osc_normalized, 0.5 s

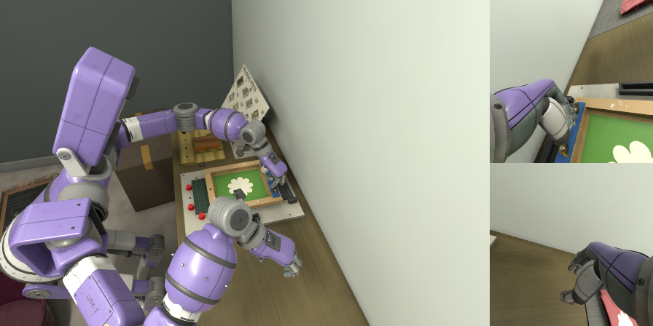R 550 -327 192, 0 0 -100, 91 -41 0, 46, tips 15 17 125, 21 77 126, 4 77 126, -13 77 122. L 659 5 70, 0 -1 -100, -65 76 -1, 0, tips 21 -44 80, 17 -47 124, 6 -44 74, -10 -40 66. Base. Camera 412 -584 822, 16 69 -71, 97 -23 0

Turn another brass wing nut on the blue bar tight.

[0.000, 0.000, 0.000, 0.000, 0.000, 0.000, 0.05, 0.000, 0.000, 0.000, 0.000, 0.000, 0.000, 0.000, 0.000, 0.000, 0.000, 0.000, 0.000, 0.101, -0.162, -0.005, 0.001, -0.002, -0.340, 1.00, 0.000, 0.000, 0.000, 0.001, 0.013, -0.002, 0.000, 0.000, 0.000, 0.000, 0.000, 0.000, 0.000, 0.000, 0.000]
